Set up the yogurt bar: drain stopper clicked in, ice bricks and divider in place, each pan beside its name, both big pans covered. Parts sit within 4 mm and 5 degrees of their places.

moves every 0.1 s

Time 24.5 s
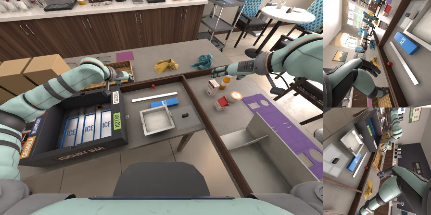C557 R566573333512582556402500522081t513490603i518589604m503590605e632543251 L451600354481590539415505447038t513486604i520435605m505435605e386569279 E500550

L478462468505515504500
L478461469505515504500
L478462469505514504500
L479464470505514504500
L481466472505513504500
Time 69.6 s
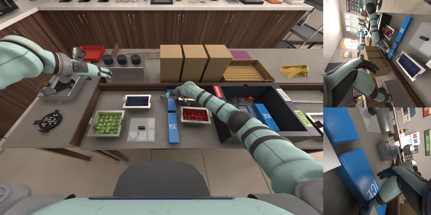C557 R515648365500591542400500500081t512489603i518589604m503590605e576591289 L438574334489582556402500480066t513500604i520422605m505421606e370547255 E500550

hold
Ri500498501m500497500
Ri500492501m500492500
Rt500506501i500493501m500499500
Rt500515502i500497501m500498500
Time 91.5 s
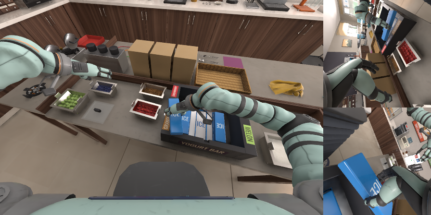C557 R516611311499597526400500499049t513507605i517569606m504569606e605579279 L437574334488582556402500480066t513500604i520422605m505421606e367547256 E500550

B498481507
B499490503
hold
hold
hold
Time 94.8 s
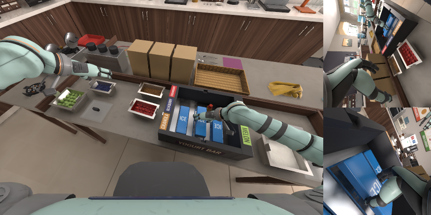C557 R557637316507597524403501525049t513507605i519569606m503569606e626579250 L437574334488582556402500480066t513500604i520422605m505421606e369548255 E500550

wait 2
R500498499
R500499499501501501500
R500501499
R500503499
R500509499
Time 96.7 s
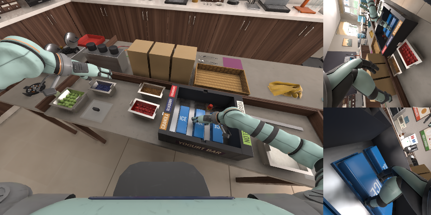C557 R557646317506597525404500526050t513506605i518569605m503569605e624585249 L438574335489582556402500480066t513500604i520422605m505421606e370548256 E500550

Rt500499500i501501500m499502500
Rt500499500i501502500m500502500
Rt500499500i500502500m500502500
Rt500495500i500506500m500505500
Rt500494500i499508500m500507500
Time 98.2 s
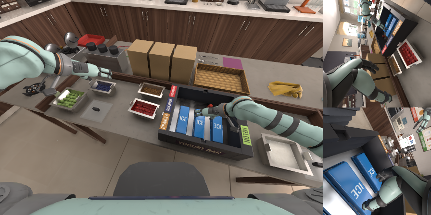C557 R557625317507597525404500526067t513500605i518579605m504579605e628573251 L437574335488582556402500480066t513500604i520422605m505421606e369548256 E500550

R500455499
R500457500e505476505
R500462500e504480503
R500473499e502485503
R501483499e501490502
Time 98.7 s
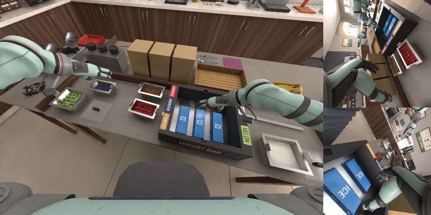C557 R557606317507597525403500526067t513500605i518579605m504579605e631560252 L437574334489582556402500480066t513500604i520422605m505421606e369547255 E500550

R500491499e500497501
hold
hold
hold
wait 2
R501499499
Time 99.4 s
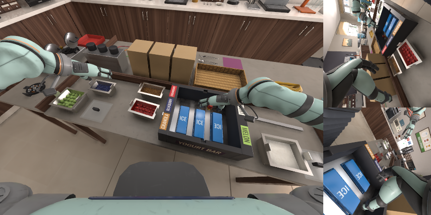C557 R557605317506597525403500526067t513500605i518579605m504579605e631560253 L437574335489582556402500480066t513500604i520422605m505421606e369548256 E500550

hold
hold
R500499499
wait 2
R507499501500503501500t500505500i500494500m500495500
R517499504499506501500t500511500i500489500m500489500
R531498507499510501500t500512500i500488500m500488500
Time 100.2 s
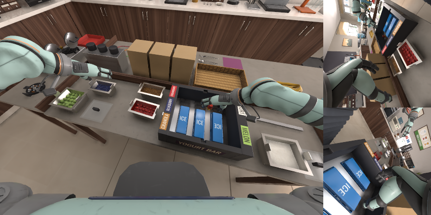C557 R561606318507597524405499530057t513504605i518573605m504574606e632558250 L437574335489582556402500480066t513500604i520422605m505421606e370548255 E500550

R542498510499515501500t500503500i500499500m500500499
R548499512499517501500t500506500i500496500m500498500
R551499514500518501500t500501500i500497500m500497500
R552499514500518501500t500504500i500496500
R552499513499518501500t500505500i500496500m500498500
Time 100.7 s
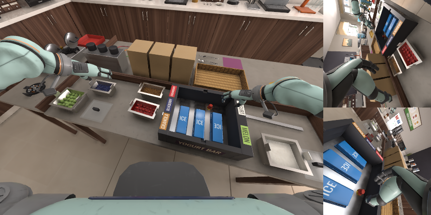C557 R584606324510597520417497556042t513512605i518566605m504567605e635548241 L437574335489582556402500480066t513500604i520422605m505421606e369548256 E500550

R552499511499518501500t501514498i500491499m500496499
R552500510499518501500t500502500i500498500m500499500
R551501508499518501500t500497500i500503500
R551502505499518501500
R551503503500519501500
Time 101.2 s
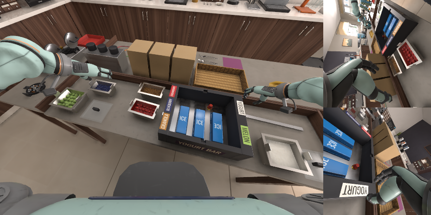C557 R613606330512598514441496580035t513516604i518563605m504565605e635543237 L437574335489582556402500480066t513500604i520422605m505421606e369548256 E500550

R551504501499519501500
R550505499499519501500t500499500
R549507497499519501500
R547511496499518501500
R544516495499518501500
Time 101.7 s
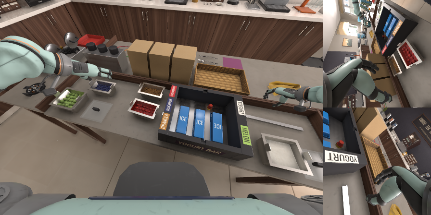C557 R641610330513599507473497596038t513514604i518565605m504565605e635545236 L437574335489582556402500480066t513500604i520422605m505421606e369548256 E500550

R540522493499519501500
R536527491499519500500
R532533489499519501500
R529537487499518501500
R526538487498518501500
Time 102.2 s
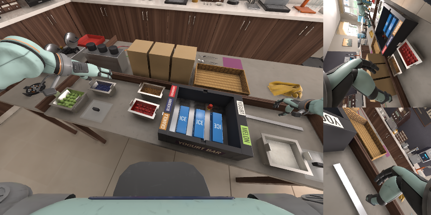C557 R662625325511599501508498600038t513514604i518565605m504565605e635555238 L437574335488582556402500480066t513500604i520422605m505421606e369548256 E500550

R524536488499517501500
R517528491499512500500
R510518494499507500500
R504508497500504500500
hold
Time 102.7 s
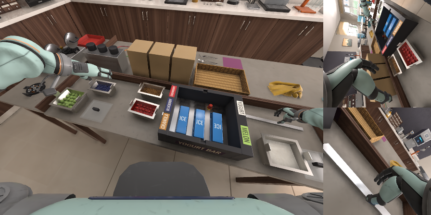C557 R672641320509600497531500595038t513514604i518565605m504565605e633564240 L437574335488582556402500480066t513500604i520422605m505421606e369548256 E500550

hold
hold
hold
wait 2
R498498499
hold
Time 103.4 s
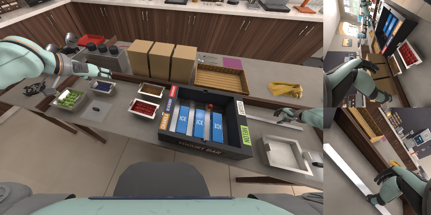C557 R672641320509599497531500595038t513514604i518565605m504565605e633564240 L437574335488582556402500480066t513500604i520422605m505421606e369548256 E500550

hold
hold
R500500500
R500503500
R500507500
R500510500
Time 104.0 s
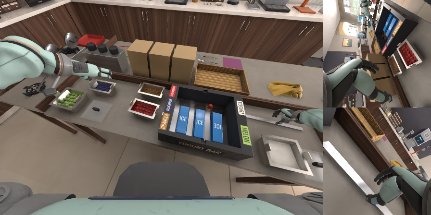C557 R672644320509600497531500595038t513514604i518565605m504565605e633566241 L437574335488582556402500480066t513500604i520422605m505421606e369548256 E500550

R500515500
R500519500500500499500
R499515499
R499508499
hold
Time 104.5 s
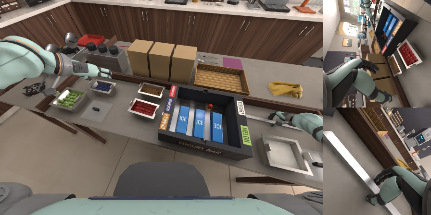C557 R672651321510599497531500595038t513514604i518564605m504565605e630573244 L437574335488582556402500480066t513500604i520422605m505421606e369548256 E500550

R499500499
hold
hold
Rt500503500i500498500m500497500
Rt500508500i500492500m500492500
Rt500512500i500489500m500488500
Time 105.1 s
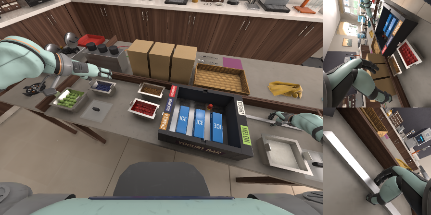C557 R673651321510599497531500595033t513517604i517564605m504562605e630573244 L437574335488582556402500480066t513500604i520422605m505421606e369548256 E500550

Rt500511500i500488500m500488500
Rt500504500i500489500m500494500
R500500498t500498500i501493500m500500499
Rt500505499i500497499m500496499
Rt501515496i500493497m500494498
Rt502523492i499488495m500492497
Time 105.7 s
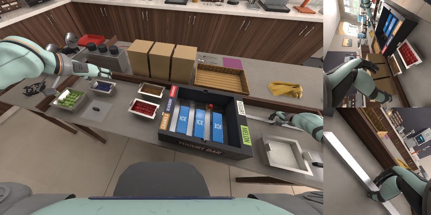C557 R673651321510599497531500595019t513522605i518554606m504554606e630573244 L437574335488582556402500480066t513500604i520422605m505421606e369548256 E500550

Rt502524491i499487495m500491496
R499499498
R500494499t502522492
R500487499
R500472499
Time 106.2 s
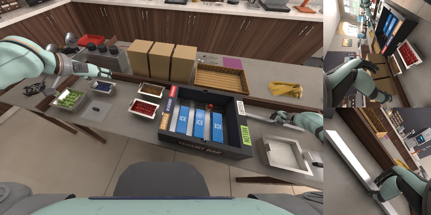C557 R672648320510599496531500595017t513525604i517554605m503554606e631571243 L437574335488582556402500480066t513500604i520422605m505421606e369548255 E500550

R500458499
R499450499e509462492
R498448499e507460493
R499449499
R499453499
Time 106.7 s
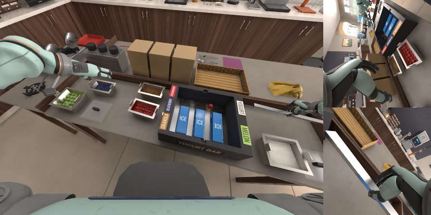C557 R673622320511599497531500595017t513525604i517554605m503553606e635551238 L437574335488582556402500480066t513500604i520422605m505421606e369548256 E500550

R499464499
R499476499
R500487499
hold
hold
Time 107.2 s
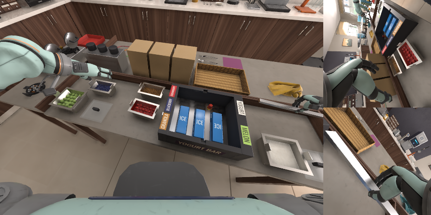C557 R673614320510599496531500595017t513525604i517554605m503553606e635544237 L437574335488582556402500480066t513500604i520422605m505421606e369548256 E500550

R499498499
R498497499
R494495501501497500500
R489493503501495501500
R480489506502491501500
R472485509503486502500
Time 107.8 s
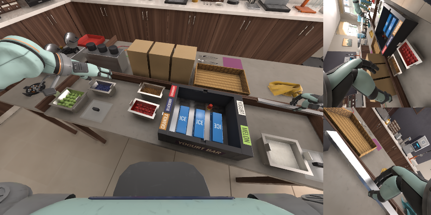C557 R668612322509600499523499597017t513525605i517554605m503553606e635542236 L437574335488582556402500480066t513500604i520422605m505421606e369548256 E500550

R468482511503484502500
R466482512504483502500
R465484511504483503500
R463485510504483503500t500522492
R461488508504482503500
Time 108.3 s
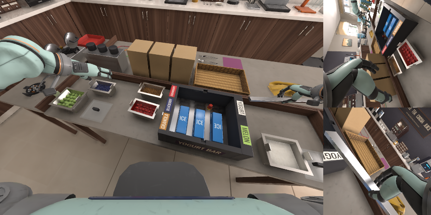C557 R649604329504600508492493599017t513525605i517554605m503553606e635541235 L437574335488582556402500480066t513500604i520422605m505421606e369548256 E500550

R460491506503482503500
R459494505503483502500
R457497504504483502500
R456498502504482503500e500513503
R456500501504482503500
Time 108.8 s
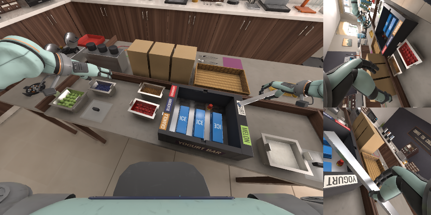C557 R627603333497599514460486591017t512525604i517554605m503554606e635546236 L437574335488582556402500480066t513500604i520422605m505421606e369548256 E500550

R455501500504483503500
R455502499503483503500
R456503496503482502500
R456504494504482502500
R455506492504483503500
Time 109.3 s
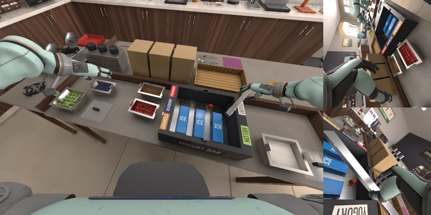C557 R602605332488598518434478572017t512525604i517554605m503554606e635556238 L437574334488582556402500480066t513500604i520422605m505421606e369548255 E500550

R455508490503483503500
R456509488503483503500e495521509
R456510487503483503500e495519508
R456510486503483503500
R456511486504483502500
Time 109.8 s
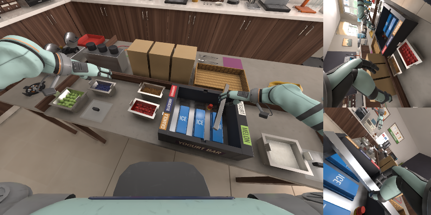C557 R577611327477595518416471545017t512525604i517554605m503554606e632567242 L437574334488582556402500480066t513500604i520422605m505421606e369547255 E500550

R458510487504484502500
R462509488503485502500
R472506491502489502500
R482503494501493501500
R492500497
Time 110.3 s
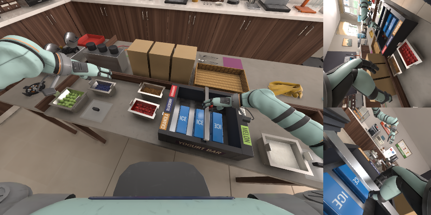C557 R560616322470594517409467524017t512525604i517554605m503554606e628577247 L437574334488582556402500480066t513500604i520422605m505421606e369547255 E500550

hold
R501498499500500501500
hold
R500498499500500500500
hold
